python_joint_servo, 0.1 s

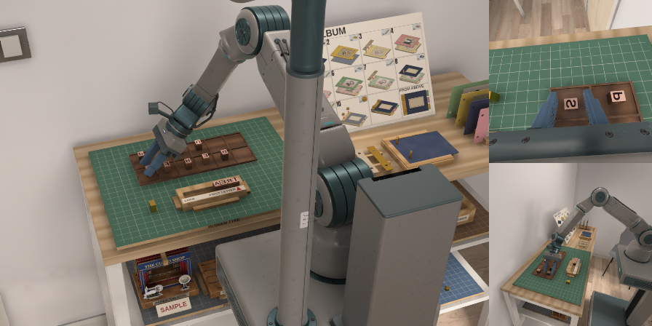R joints -5 56 12 92 55 39 54, 599 271 865, -1 66 -75, 100 1 -1, 38. Torso joints 569. Base. Camera -822 492 1932, 76 -26 -60, -33 -94 -1
arm.servo_j([-0.080, 0.976, 0.204, 1.604, 0.967, 0.684, 0.943])
arm.gripper.move(0.038)
torso.move(0.569)
base.move(0.000, 0.000, 0.000)

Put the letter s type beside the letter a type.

arm.servo_j([-0.079, 0.980, 0.205, 1.604, 0.969, 0.680, 0.939])
